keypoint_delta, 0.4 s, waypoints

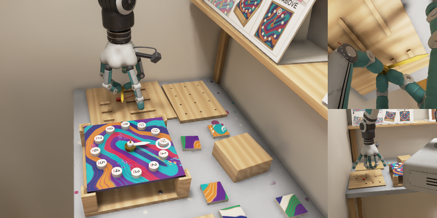R -96 432 671, 1 100 0, -94 1 -34, 8, tips 0 -12 132, 90 -29 145, 7 11 133, -6 8 132, -100 -32 140. Base. Camera 510, 3 59 80, 100 -5 0

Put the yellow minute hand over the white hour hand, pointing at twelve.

R509481467489500481504500515t500507494i500500500m497492494r504496497l501500500 B500500500
